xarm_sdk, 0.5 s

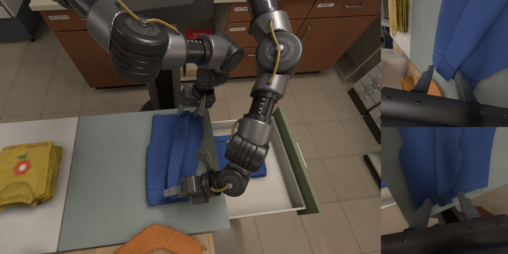R 354 35 888, -5 -34 -94, -13 -93 34, 55. L 629 -81 893, -11 -76 -64, 10 63 -77, 44. Base. Camera 730 -73 1523, -44 14 -89, 26 97 3
right.set_servo_cartesian([353.9, 35.3, 887.9, 160.2, 0.1, -8.2])
right.set_gripper_position(422)
left.set_servo_cartesian([628.8, -80.8, 893.4, -129.8, 0.3, 171.7])
left.set_gripper_position(343)
base.move(0.0, 0.0, 0.0)

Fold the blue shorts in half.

right.set_servo_cartesian([354.2, 35.1, 889.2, 160.1, 0.2, -8.2])
left.set_servo_cartesian([629.4, -80.8, 895.1, -129.8, 0.3, 171.6])
